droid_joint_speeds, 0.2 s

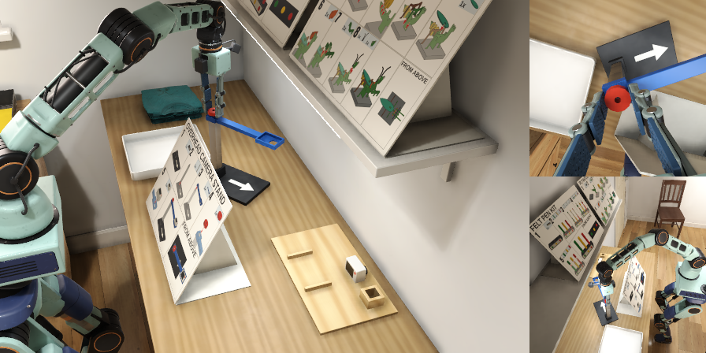R joints -17 52 37 60 -29 76 -163, 550 358 1012, -1 0 -100, 53 -85 0, 32. Torso joints 375. Base. Camera 225 -1049 1788, 27 77 -58, 95 -32 0

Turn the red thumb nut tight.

[-0.15, -0.09, -0.36, 0.01, 0.30, -0.09, 1.77, 0.80, 0.000, 0.000, 0.000, 0.00]
